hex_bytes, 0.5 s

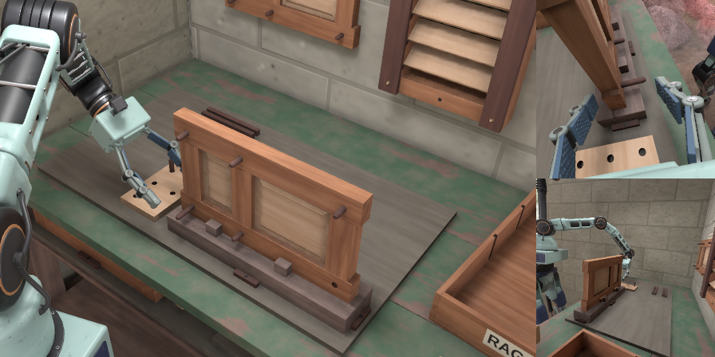R -175 764 930, 65 57 -50, -61 0 -79, 88. Base. Camera 878, 1 62 78, 100 -2 0

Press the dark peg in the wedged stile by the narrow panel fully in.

8047EFA2B8008008006D9800800800
